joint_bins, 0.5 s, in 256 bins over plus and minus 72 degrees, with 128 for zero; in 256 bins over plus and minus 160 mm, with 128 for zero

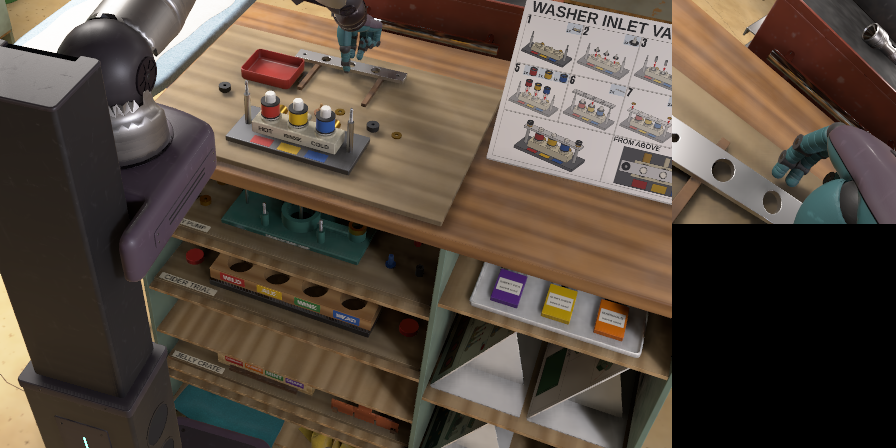R joints 1 81 -25 53 -107 -21 122, 766 -121 923, 0 0 -100, 100 -6 0, 41, tips 15 19 124, 24 74 126, 7 75 125, -10 40 66, -21 39 60. Torso joints 881. Base. Camera -692 -507 1856, 70 20 -68, 29 -96 3

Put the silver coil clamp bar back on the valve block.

128 129 128 127 128 128 128 71 128 130 128 128 124 127 128 124 128 128 128 128 128 128 128 128 128 128 128
